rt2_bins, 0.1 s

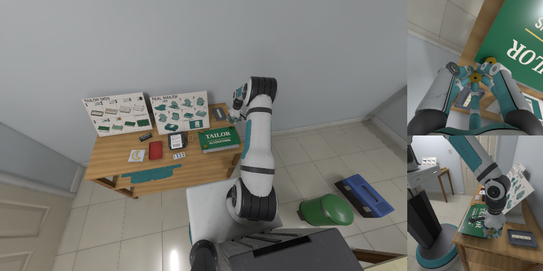R 657 -196 895, 0 0 -100, 47 88 0, 21, tips 0 -18 146, 17 -6 147, 11 15 146, -11 15 147, -17 -5 147. Base. Head -11 55. Camera 14 171 1713, 56 -11 -82, -20 -98 0

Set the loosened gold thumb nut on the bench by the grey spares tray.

0 139 126 125 128 128 104 245 128 128 128 128 128 128 128 128 128 128 128 128 128 128 128 128 128 128 128 128
